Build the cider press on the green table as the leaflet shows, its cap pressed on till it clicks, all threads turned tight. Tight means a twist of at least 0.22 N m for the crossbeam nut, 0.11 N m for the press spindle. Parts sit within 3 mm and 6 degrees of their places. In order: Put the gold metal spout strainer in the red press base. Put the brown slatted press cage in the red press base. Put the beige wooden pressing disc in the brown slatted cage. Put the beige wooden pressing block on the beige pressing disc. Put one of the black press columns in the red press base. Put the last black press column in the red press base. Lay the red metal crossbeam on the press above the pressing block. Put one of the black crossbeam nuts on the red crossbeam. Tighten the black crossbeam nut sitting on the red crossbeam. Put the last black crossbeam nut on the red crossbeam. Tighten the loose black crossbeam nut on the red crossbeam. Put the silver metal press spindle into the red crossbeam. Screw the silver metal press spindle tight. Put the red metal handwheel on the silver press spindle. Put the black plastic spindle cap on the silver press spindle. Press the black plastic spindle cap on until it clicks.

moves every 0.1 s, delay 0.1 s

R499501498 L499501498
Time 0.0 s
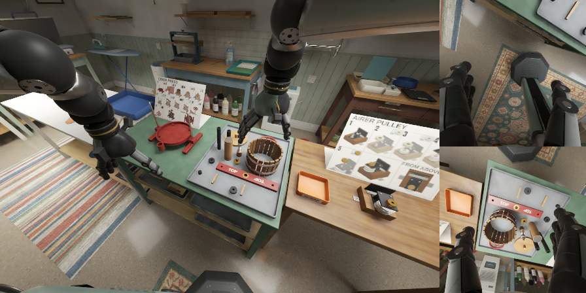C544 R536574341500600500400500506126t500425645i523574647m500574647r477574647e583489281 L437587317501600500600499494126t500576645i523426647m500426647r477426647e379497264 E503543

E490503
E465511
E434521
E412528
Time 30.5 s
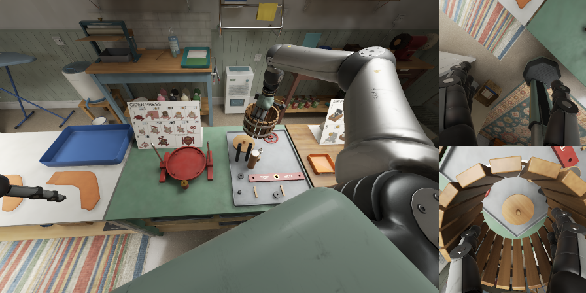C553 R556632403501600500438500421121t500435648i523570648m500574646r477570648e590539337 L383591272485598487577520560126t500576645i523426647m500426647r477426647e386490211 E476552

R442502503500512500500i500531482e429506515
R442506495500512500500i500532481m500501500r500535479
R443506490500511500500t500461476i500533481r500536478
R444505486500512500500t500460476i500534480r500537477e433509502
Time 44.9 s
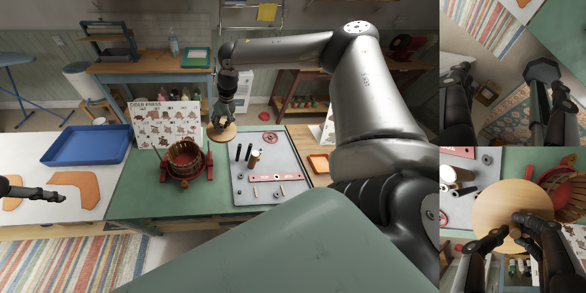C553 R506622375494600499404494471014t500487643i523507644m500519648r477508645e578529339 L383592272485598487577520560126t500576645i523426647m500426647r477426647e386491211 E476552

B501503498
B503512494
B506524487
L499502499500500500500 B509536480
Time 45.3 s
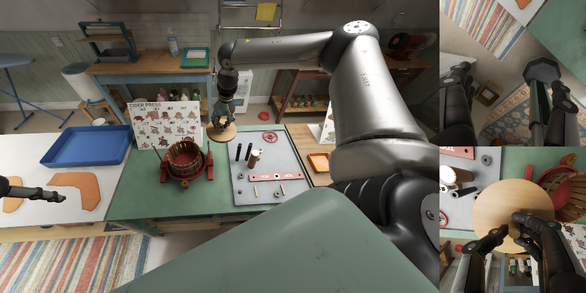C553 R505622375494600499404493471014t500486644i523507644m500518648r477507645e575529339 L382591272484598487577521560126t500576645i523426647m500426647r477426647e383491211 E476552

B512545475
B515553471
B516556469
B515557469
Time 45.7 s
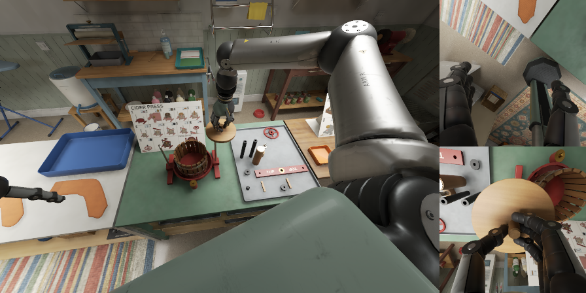C552 R506621375494600499404494471014t500486644i523507644m500518648r477507645e578529342 L382592272485598487577520561126t500576645i523426647m500426647r477426647e389491211 E476552

B513554471
B512549474
B511540478
B508530483
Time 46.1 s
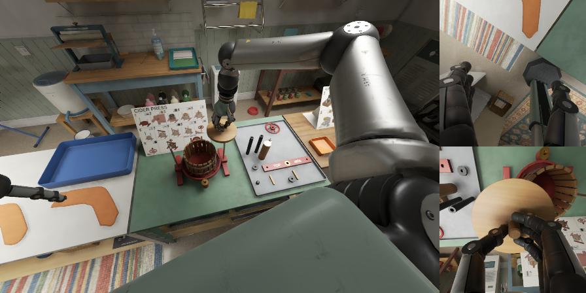C552 R507622376494600499404494471014t500486644i523507644m500518648r477507645e580529341 L384592272485598487577520560126t500576645i523426647m500426647r477426647e389490211 E476552

B505519489
Rt500509497i500499500m500485494
hold
hold
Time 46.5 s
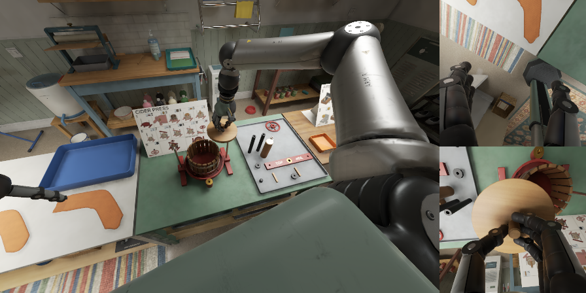C552 R508622376494600499404494471014t500486644i523507644m500518648r477507645e580529340 L384592272485598486577520560126t500576645i523426647m500426647r477426647e388490212 E476552

hold
hold
hold
hold
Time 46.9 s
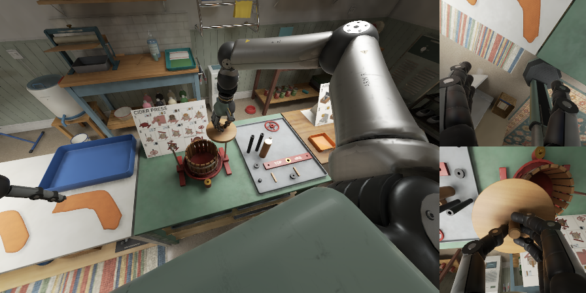C553 R506622376494600499404494471014t500486644i523506644m500518648r477507645e577529340 L383592272484598487577521560126t500576645i523426647m500426647r477426647e385490212 E476552

hold
hold
hold
R489500492 L502500498
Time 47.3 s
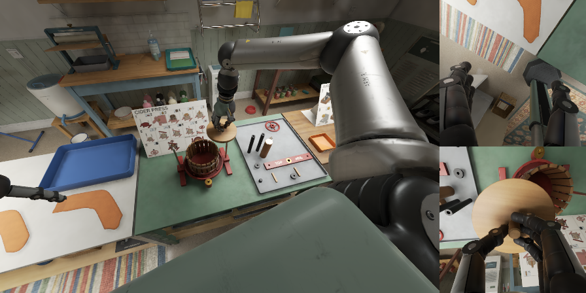C553 R507622375494600499404494471014t500486644i523506644m500518648r477507645e578529340 L383592272484598487577521560126t500576645i523426647m500426647r477426647e386490212 E476552

R475501486 L500501498
R471502485
R475504487
R480507488
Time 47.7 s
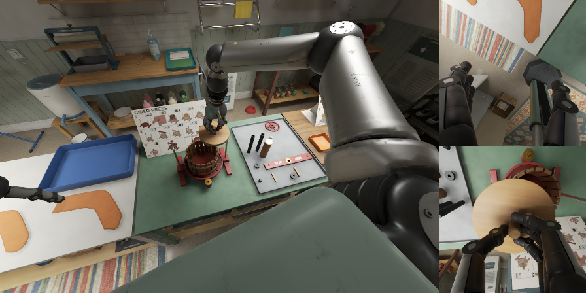C552 R496622371494600499404494471014t500486644i523506644m500518648r477507645e571529341 L383592272485598487577520560126t500576645i523426647m500426647r477426647e386491211 E476552

R484511490
R487515491
R487518492
R488522492
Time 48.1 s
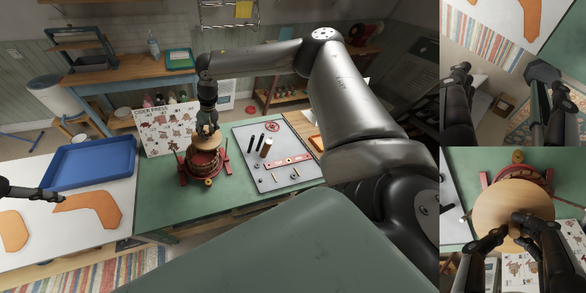C552 R488628367494600499404494471014t500486644i523506644m500518648r477507645e564532342 L383592272484598487577521560126t500576645i523426647m500426647r477426647e386490211 E476552

R490525494e467515502
R492528495e466515501
R494527495
R498516497
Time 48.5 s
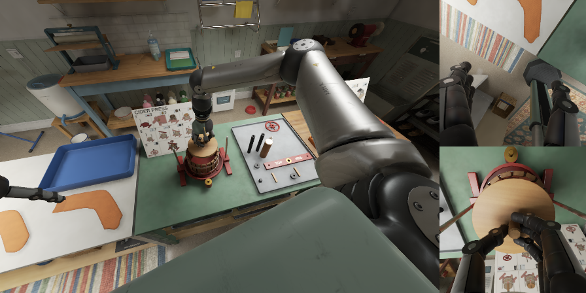C552 R483639365494600499404494471014t500486644i523506644m500518648r477507645e558537343 L383592272484598487577520560126t500576645i523426647m500426647r477426647e386491211 E476552

hold
R503500498
R503500498499500500500m500484494r500499500
R503500499
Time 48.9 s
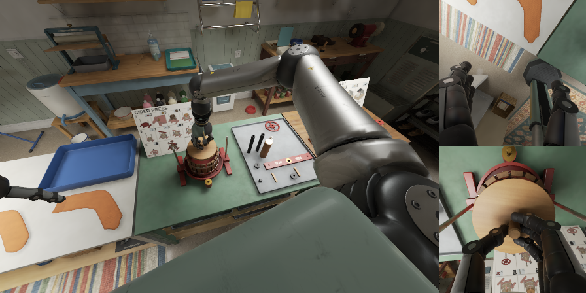C553 R482642364494600499404494471014t500486644i523506644m500518648r477507645e556540344 L383592272484598487577521560126t500576645i523426647m500426647r477426647e386490211 E476552

hold
hold
hold
R501511498500500499500
R500523498
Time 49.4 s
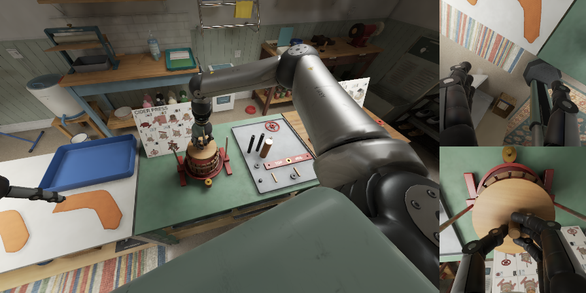C553 R482642364494600498404494471014t500486644i523506644m500518648r477506645e556540344 L383592272484598487577520560126t500576645i523426647m500426647r477426647e386491211 E476552

R500530498500500498500
R501531499501500498500
R502532499
R503532499500499499500
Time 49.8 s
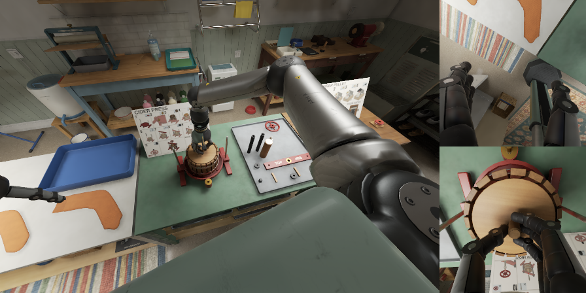C553 R481654364497600498404497471014t500486644i523506644m500518648r477506645e551547344 L383592272484598487577520560126t500576645i523426647m500426647r477426647e386491211 E476552

R503530499
R503528499
R502522499e475515494
R503516499
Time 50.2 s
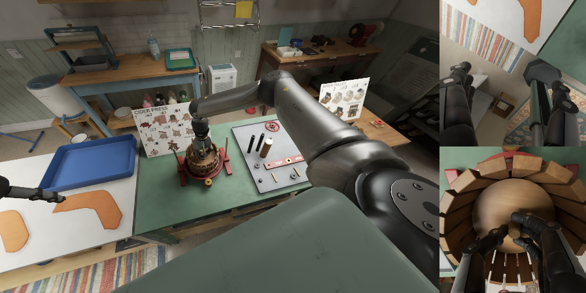C553 R481669364498600498404497471014t500486644i523506644m500518648r477506645e546556343 L383592272484598487577521560126t500576645i523426647m500426647r477426647e386490211 E476552

R502511499
R503512498
R503512498
R503511499
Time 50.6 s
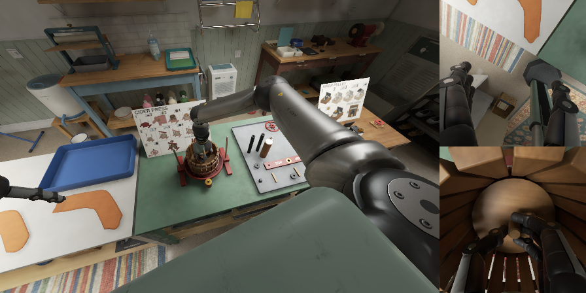C552 R481674364498600498404497471014t500486644i523506644m500518648r477506645e545560342 L383592272484598487577520560126t500576645i523426647m500426647r477426647e386491211 E476552

R502506499
hold
hold
R503500499
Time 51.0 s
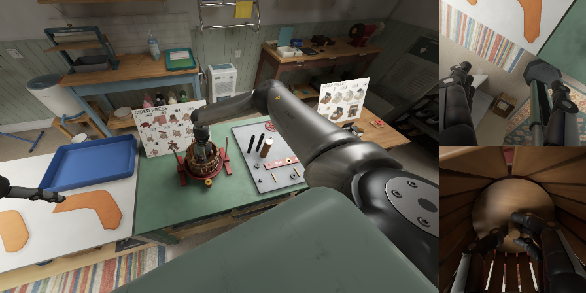C552 R481677364498600498404497471014t500486644i523506644m500518648r477506645e544561342 L383592272484598487577520560126t500576645i523426647m500426647r477426647e386491211 E476552

R503501499t500506498m500488496
Rt500502499m500496499
Rt500499500m500501500
Ri500501500r500501500
Rt500499500i500502500m500501500r500502500
Rt500499500
Rt500497500i500504500m500503499r500504500
Rt500494500i500508501m500505499r500509501
Ri500509502m500503499r500510501
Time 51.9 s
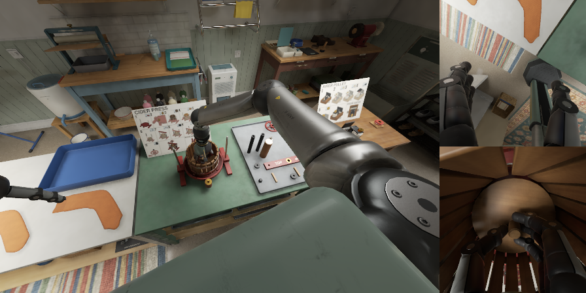C552 R481677364498600498404497471021t500483645i523509644m500521647r477509645e544561342 L383592272484598487577521560126t500576645i523426647m500426647r477426647e386491212 E476552

Rt500497500i500508502m500500499r500509501
R503498499i500506502m500498500r500505501
R502486499t500496500i500507501m500501500r500506501
R502472499t500492500i500509501m500505500r500509501
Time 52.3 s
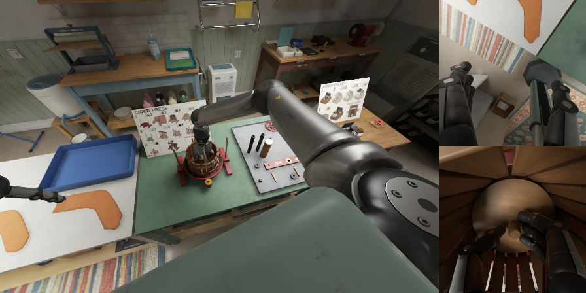C552 R481676364498600498404497471026t500479645i523518646m500523647r477518646e545560342 L383592272484598487577521560126t500576645i523426647m500426647r477426647e386491211 E476552

R503459499t500489500i500511500m500509500r500511500
R504452498t500488500i500512500m500511500r500512500
R507455497t500488500i500512500m500512500r500512500e494475499
R511463495t500491500i500509500m500508500e496477500
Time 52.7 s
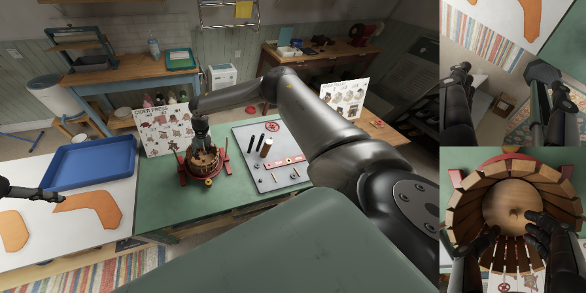C552 R481659364497600499404497471043t500469645i523529647m500530647r477529646e550551344 L383592272484598487577520560126t500576645i523426647m500426647r477426647e386491211 E476552

R520474493
R528483490500499500500
R539492487500498500500
R547498485500498499500r500501500
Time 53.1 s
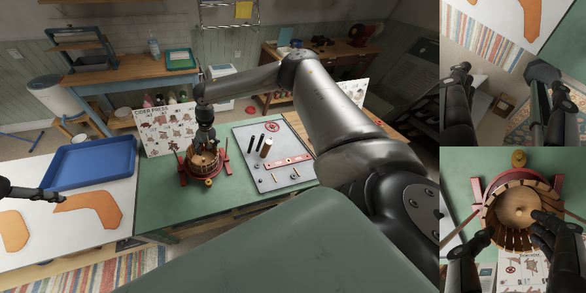C552 R491646360497600499405497470059t500461645i523538647m500538647r477537646e565541344 L383593272485598487577520560126t500576645i523426647m500426647r477426647e386491212 E476552

R554502485500498499500
R558502488500497500500
R560503493500497500500e535498491
R560503498500497499500
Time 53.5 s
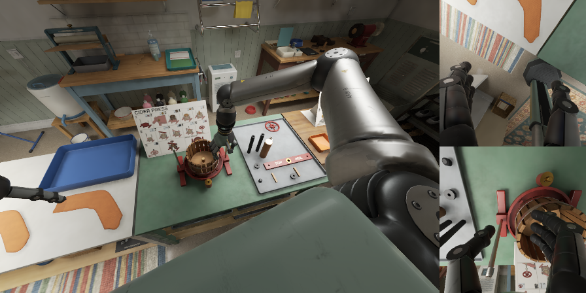C552 R511646355498600499406498466059t500461645i523538647m500538647r477538646e582541341 L383592272485598487577520560126t500576645i523426647m500426647r477426647e386491212 E476552

R560502505500497499500
R560502511500496499500
R559503518500496499500e520500489
R557503524500497499500
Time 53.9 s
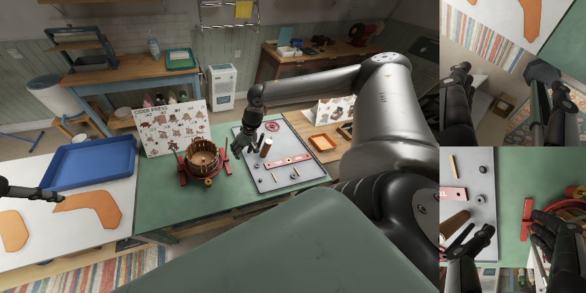C552 R539647358499600499408498461059t500461645i523538647m500538647r477538646e606541330 L383592272485598487577520560126t500576645i523426647m500426647r477426647e386490212 E476552

R553502529501497499500
R549502532501497499500
R546502536e495506504
R542502536500498500500e489504509
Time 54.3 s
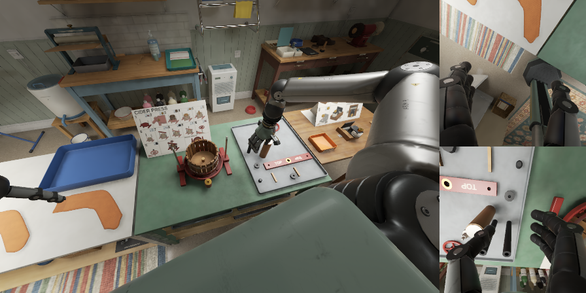C552 R559648370499600500410499457059t500461645i523538647m500538647r477538646e613542325 L383592272485598487577520560126t500576645i523426647m500426647r477426647e385491212 E476552

R533502529
R524501521501499499500
R514501510
hold
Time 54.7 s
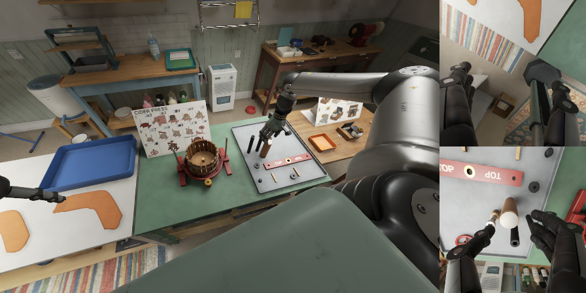C553 R573648383500600500411499455059t500461645i523538647m500538647r477538646e613544324 L382592272484598487577521560126t500576645i523426647m500426647r477426647e385491211 E476552

hold
hold
hold
hold
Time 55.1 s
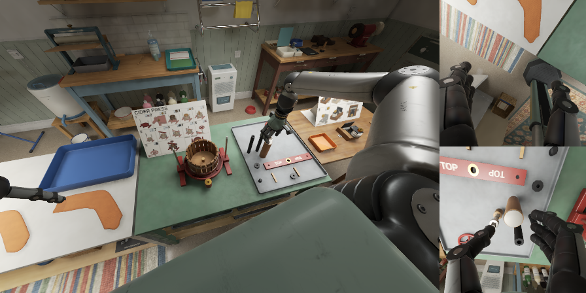C552 R574648384500600500411500455059t500461645i523538647m500538647r477538646e613544325 L383592272485598487577520560126t500576645i523426647m500426647r477426647e385491212 E476552

R501502500
R501502500
R501501500
hold
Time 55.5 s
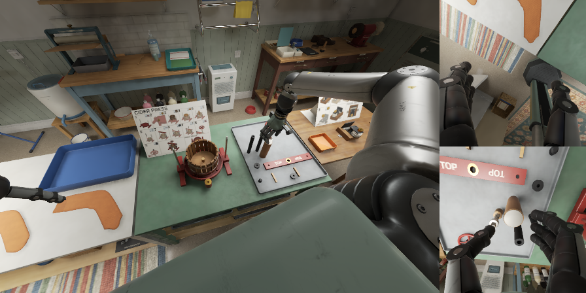C552 R574648384500600500411500455059t500461645i523538647m500538647r477538646e613544325 L383592272484598487577520560126t500576645i523426647m500426647r477426647e385491212 E476552

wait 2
R502513499
R501525498
R501530498
R502529499t500502500i500498500m500498500r500498500
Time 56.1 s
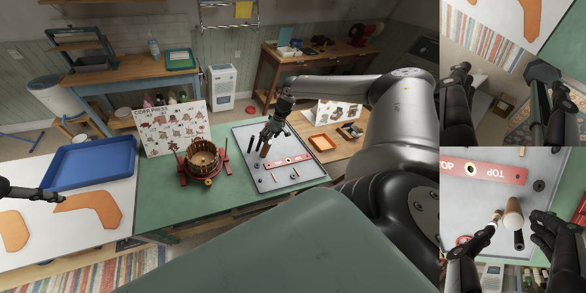C552 R574654384500600500411500455059t500461645i523538647m500538647r477538646e612546326 L383592272484598487577520560126t500576645i523426647m500426647r477426647e385491212 E476552

R502523499t500503500
R501516499t500512498i500494499m500494499r500494499
R502508499t500501500i500499500m500499500r500499500
Rt500499500i500499500m500499500r500499500
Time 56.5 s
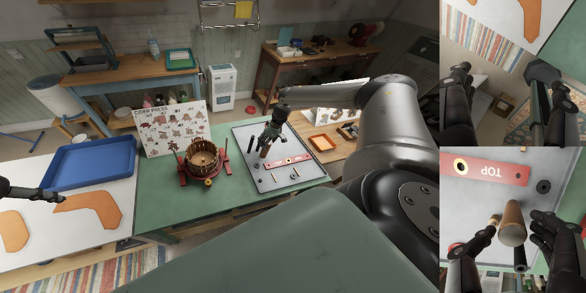C553 R574664384500600500411500455053t500464645i523535646m500535647r477535646e609550328 L383592272484598487577520560126t500576645i523426647m500426647r477426647e385491211 E476552

Rr500501501
Rt500502500i500498500m500498500r500499500
Rt500505500i500495500m500495500r500495500
hold
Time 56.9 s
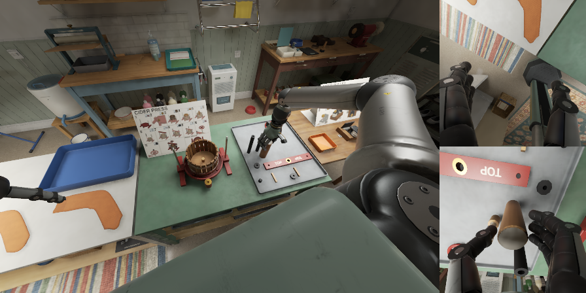C552 R574664384500600500411500455051t500465645i523534646m500534647r477534646e609551328 L383592272484598487577520560126t500576645i523426647m500426647r477426647e385491212 E476552

Rt500505500i500495500m500495500r500495500
Rt500505500i500495500m500495500r500495500
Rt500505500i500495500m500495500r500495500
Rt500499500i500495500m500499500r500495500
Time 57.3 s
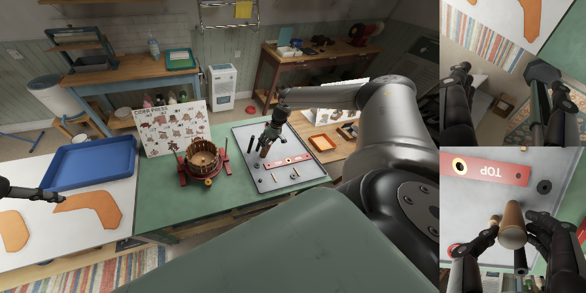C552 R574664384500600500411500455041t500470645i523527646m500529647r477527646e609551328 L383592272484598487577520560126t500576645i523426647m500426647r477426647e385491212 E476552

Rt500499500i500495500r500495500
Ri500495500r500495500
Ri500495500r500495500
Ri500496500r500495500
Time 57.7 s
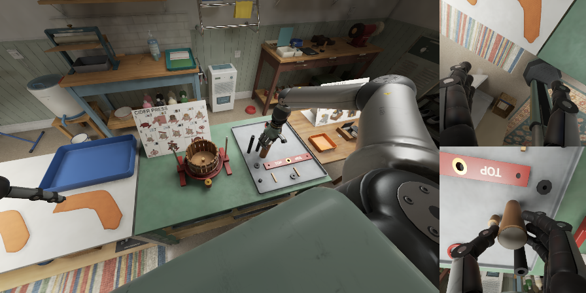C552 R574664384500600500411500455042t500469645i523522646m500529647r477522646e609551328 L383592272484598487577520560126t500576645i523426647m500426647r477426647e385491212 E476552

Ri500496500r500495500
Ri500496500r500495500
Ri500496500r500495500
Ri500495500r500498500
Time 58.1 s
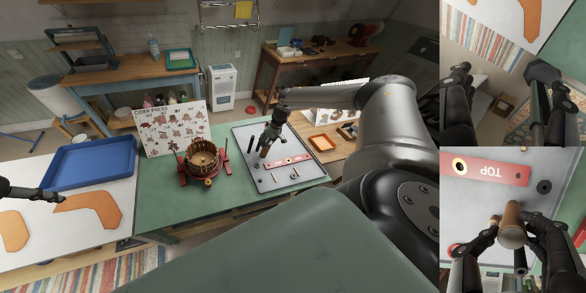C552 R574664384500600500411500455042t500469645i523518646m500529647r477517647e609551328 L383592272484598487577520560126t500576645i523426647m500426647r477426647e385491212 E476552

Rt500501500i500500499
Rt500512497i500496498m500494498r500495498
Rt500522493i500492496m500489497r500490496
Ri500491497
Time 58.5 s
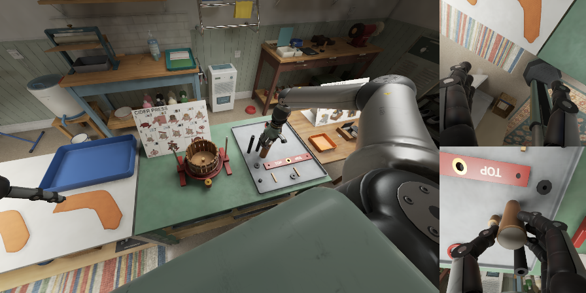C552 R574664384500600500411500455039t500471645i523516646m500528646r477516646e609551328 L383592272484598487577520560126t500576645i523426647m500426647r477426647e385491212 E476552

R501498500t500519494i500490497m500489498
R501494499r500491497
R502487499
R502482499m500488497
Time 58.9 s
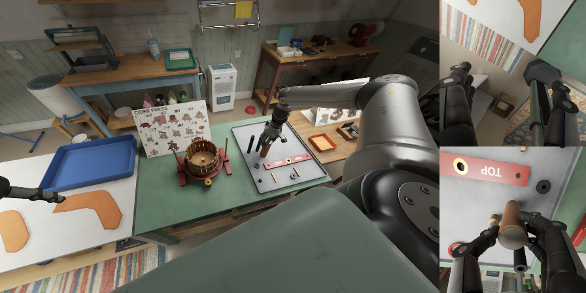C553 R574661383500600500411500455038t500472644i523516646m500528647r477515646e610549327 L383592272484598487577520560126t500576645i523426647m500426647r477426647e385491211 E476552

R502480499t500519494r500490497
R501482499t500522492i500488496m500486496r500489496
R502490499t500525491i500487495m500485496r500487495e487493509 Le498504510
Rt500526490m500484496
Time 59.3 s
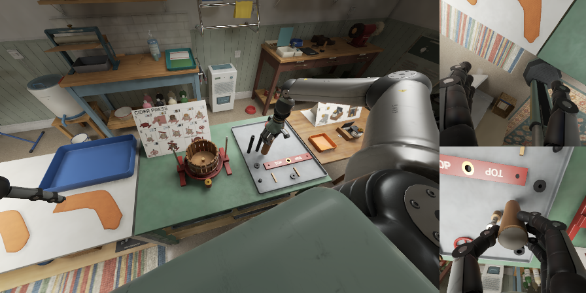C552 R574654384500600501411500455038t500472644i523515646m500527646r477515646e612547326 L382592272484598487577520560126t500576645i523426647m500426647r477426647e385491212 E476552

Ri500487495
hold
R500499498
R491494490
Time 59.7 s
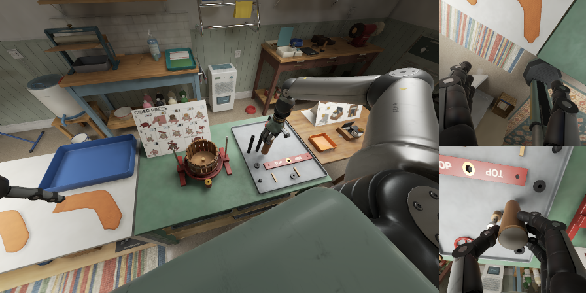C553 R574654383500600500411500455037t500472644i523515646m500527646r477515646e612546326 L383592272484598487577521560126t500576645i523426647m500426647r477426647e385491211 E476552

R481487481
R470480472
R462476466
R457474466499500501500e482488513
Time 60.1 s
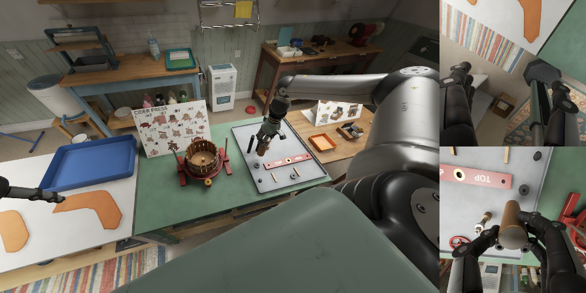C553 R562647374500600501411500455037t500472644i523515646m500527647r477515646e613544324 L382592272484598487577521560126t500576645i523426647m500426647r477426647e385491211 E476552

R456474469499500501500e473484518
R453472474
R452471477
R449470481e450474526
